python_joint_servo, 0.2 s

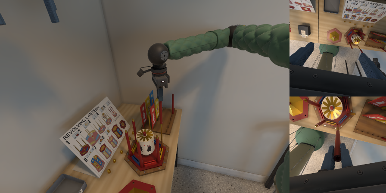R joints 82 79 -85 135 87 -89 23, 534 -381 384, 0 0 -100, 53 -85 0, 15. L joints 120 20 -94 89 -62 97 -110, 737 -65 747, 0 0 -100, 0 -100 0, 110. Torso joints 872. Base. Camera 350 162 710, 39 -79 -48, -92 -39 -9
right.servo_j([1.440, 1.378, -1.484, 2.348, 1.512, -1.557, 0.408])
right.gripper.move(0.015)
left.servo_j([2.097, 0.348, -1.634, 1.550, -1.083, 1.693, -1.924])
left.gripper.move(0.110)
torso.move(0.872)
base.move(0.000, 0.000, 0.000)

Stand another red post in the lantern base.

right.servo_j([1.397, 1.374, -1.504, 2.342, 1.464, -1.519, 0.409])
right.gripper.move(0.000)
